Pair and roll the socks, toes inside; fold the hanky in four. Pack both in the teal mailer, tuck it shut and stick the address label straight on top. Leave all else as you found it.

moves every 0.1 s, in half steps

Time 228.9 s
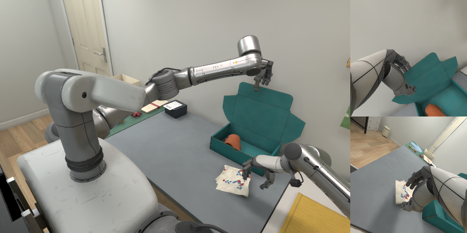C531 R579652383490599510428486568049t513518634i525584635m507583635r488584631e601600276 L600585462515598514428521434052t513483634i525416635m507415635r488415631e490574433

B443490502
B450491502
B461493501
B475496500
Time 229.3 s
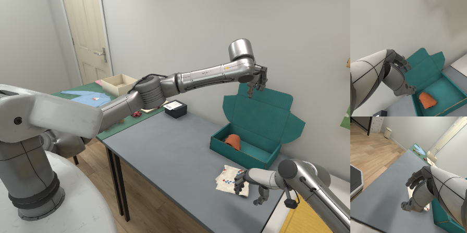C531 R567652366490599510428486568049t513518634i525584635m507583635r488584631e590600260 L587585445515598514428521433052t513483634i525416635m507415635r488415631e478575415

hold
hold
hold
hold
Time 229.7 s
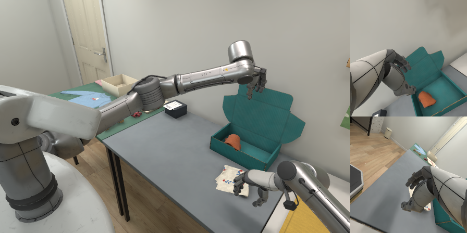C531 R566653365490599509428486568049t513518634i525584635m507583635r488584631e589600258 L587587444515598514428520433052t513483634i525416635m507415635r488415631e477575413

hold
hold
hold
hold
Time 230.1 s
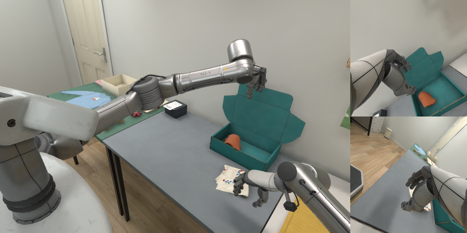C531 R566652364490599510428486568049t513518634i525584635m507583635r488584631e589600257 L586586443515598514428521433052t513483634i525416635m507415635r488415631e476574413

hold
hold
R535486500502500500500 L470526481497514503500i500499500m500499500r500499500
R574474501503500503500 L443554464496530509500t500502500i500498500m500498500r500498500
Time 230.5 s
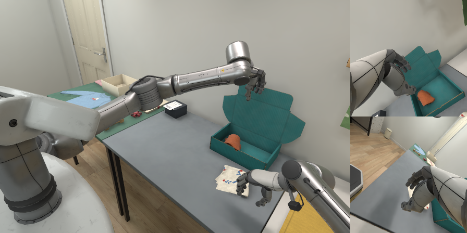C531 R569652364490599510428485568049t513518634i525584635m507583635r488584631e589600258 L585587441515598513426520436052t513483634i525416635m507415635r488415631e474576416

R594468503503500505500 L429574459493538513500
R594470503503500505500 L432572458491538514500
R596470502503502505500 L435572454491538514500
R588472500503502503500 L437572453493538515500e448542537
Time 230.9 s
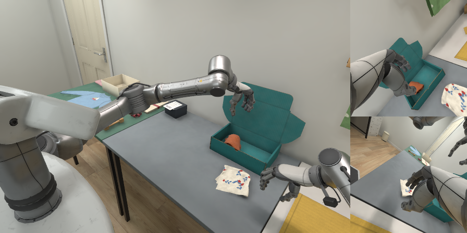C531 R591645365485598514429480567049t513518634i525584635m507583635r488584631e589601261 L570604431508600505409510460055t513485634i525414635m507413636r488413631e461588428

R556480498 L443574454493538515500
R518492500500500500500 L449576453491538514500
R498500500500500500500 L458584451493536511500
L468584450497534505500
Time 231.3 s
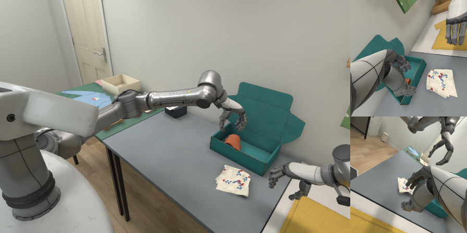C531 R596644365485598514429479567049t513518634i525584635m507583635r488584631e589600263 L560621421501600501401501484055t513485634i525414635m507413636r488413631e452597433

R498498500 L477588448497532503500
L483590447498530502500
L488590446498530500500
L492590447498530500500
